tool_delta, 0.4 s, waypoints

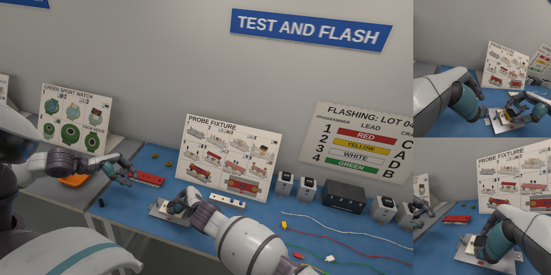R -91 802 641, -64 73 22, 32 0 95, 18, tips 22 31 153, 23 84 155, 9 55 82. L -261 728 700, 75 61 -26, -33 0 -94, 8, tips 21 -38 154, 23 -78 155, 9 -54 93. Camera 858, 3 59 81, 100 -4 0

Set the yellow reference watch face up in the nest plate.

R496500504501505504485t500505499i501495499m500500500 L500500500500500500499t500500499i500500500m500500499
